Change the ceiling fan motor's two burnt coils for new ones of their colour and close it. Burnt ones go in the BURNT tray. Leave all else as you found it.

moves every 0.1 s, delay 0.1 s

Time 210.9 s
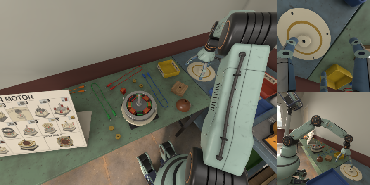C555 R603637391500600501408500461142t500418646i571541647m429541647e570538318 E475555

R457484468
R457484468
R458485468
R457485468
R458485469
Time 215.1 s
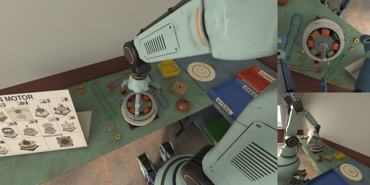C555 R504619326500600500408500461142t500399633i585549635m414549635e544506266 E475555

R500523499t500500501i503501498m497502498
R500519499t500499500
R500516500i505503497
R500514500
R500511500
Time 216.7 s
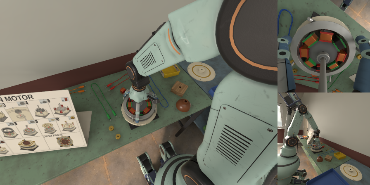C555 R504635326500600500408500461142t500407640i580546640m420546640e538509275 E475555

Ri496498503m499501500
Rt500517506i478487508m522487508
Rt500538511i451472508m549472509
Rt500555508i431459498m570459499
Rt500555508
hold
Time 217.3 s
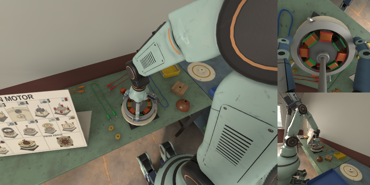C555 R504634326500600500408500461142t500409641i575544643m423545642e538509275 E475555

hold
hold
hold
R500501501
R500499501
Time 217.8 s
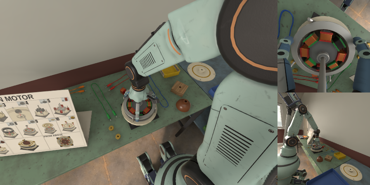C555 R504634326501600501408501461142t500410642i575544643m424545642e538509275 E475555

R500496500m568458499
R500492500
R500488500
R500485501
R500482501
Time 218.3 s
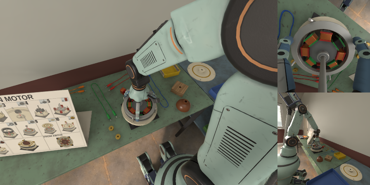C555 R504633326500600500408500461142t500409642i575544643m424544642e539509274 E475555

R500476500
R500472500
R500471500t500555507i434460498m567458498
R500468500
R500464500
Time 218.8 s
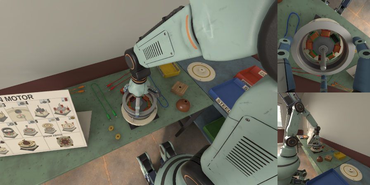C555 R504621326500600500408500461142t500409642i575543643m424544642e543507267 E475555

R500460500
R502457502
R508461505
R515467510i434461498m566457498
R524478518
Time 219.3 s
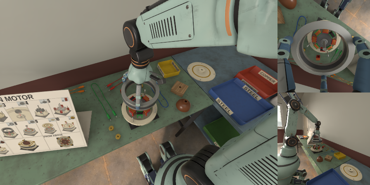C555 R506602327500600500408500461142t500409641i575543643m424544642e549505259 E475555

R533487524
R539493528
R543496529
R544497530
R544497530
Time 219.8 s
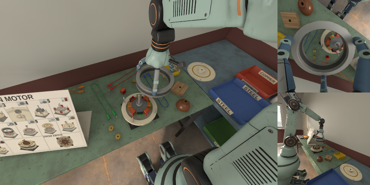C555 R524596340499600500408499461142t500409642i575543643m423544642e546505260 E475555

R544497531t500557506i436460498m566457498
R544497531
R544497531
R543497530
R544497531501500500500
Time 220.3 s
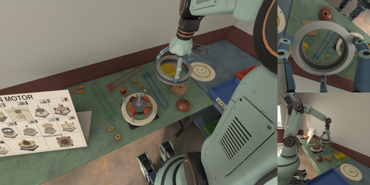C555 R549596356499600500408499461142t500409642i575543643m423543642e545508273 E475555

R544497530
R544496530
R543497530
R542501530
R541505529
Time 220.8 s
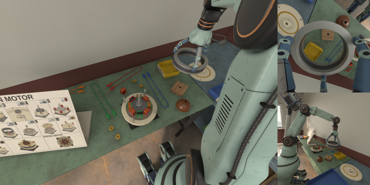C555 R574596372499600500408499460142t500409641i575543643m423543642e552514290 E475555

R539512527
R536520524i437460499m566456498
R533528523
R531531522
R530533522
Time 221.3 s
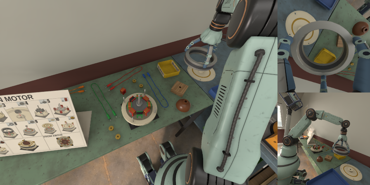C555 R595607386499600500408499460142t500409641i575543643m423543642e564527307 E475555

R530533521
R531534521
R530533521
R526532520i438460499
R522530516
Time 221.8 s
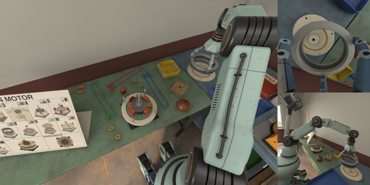C555 R613628398499600500408499460142t500409641i575543643m423543642e576545322 E475555

R515526511
R509521507
R503514503
R500508501t499558507i439461500
R499502500
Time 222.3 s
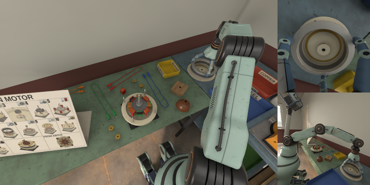C555 R621643403499600500408499460142t500409641i575543643m423543642e583560328 E475555

R499501499
Rt499559506
hold
hold
R500503499t499544509i454470506m551467506
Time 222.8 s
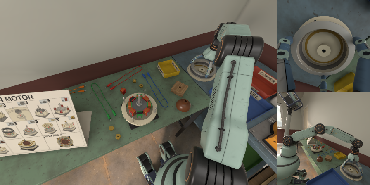C555 R621644404501600501408501460142t500409641i575543643m423544642e582559328 E475555

Rt500514506i485490506m517488507
Rt500499499i501500499m499500499
Rt500497498i503502498m497501498
Rt500496497i504502497m496502497
Rt500490492i511506492m490506492
Rt500492494m489507491
Rt500497497i505503496m494504495
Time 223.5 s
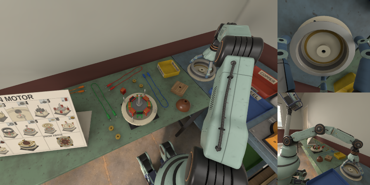C555 R621645404500600500408500460142t500403637i580546640m418547639e583560328 E475555

Rt500502501m501500500
R500499500
R500497500
R500492500t500501501
R500487500
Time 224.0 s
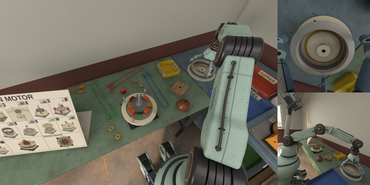C555 R621644404499600500408500460142t500401635i586549635m414549635e583560328 E475555

R500482500
R500480500
R500484500
R500489500
hold
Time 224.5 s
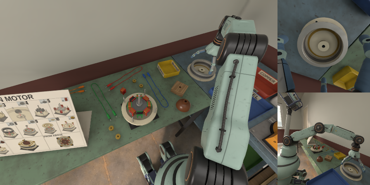C555 R621635404500600501408500460142t500401635i586549635m414549635e582557327 E475555

hold
hold
R499495500500501500500t500511508i490495508m509495508
R498490499500502500500
R491484495500506500500t500512508i490495508m509495508
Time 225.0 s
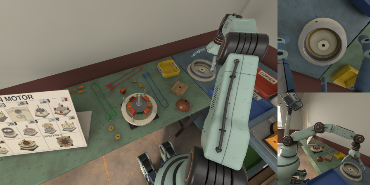C555 R620633404500600501408500461142t500406639i582547639m417548638e582556327 E475555

R483480491500511500500t500510505i490494506m511494506
R473475486500517500500t500509503i490494504m511494504
R464475482499522500500t500507502i490494503m511494503
R459476479499526500500t500505501i490494501m510494502
R458477478499527500500t500504500i489494500m512493500
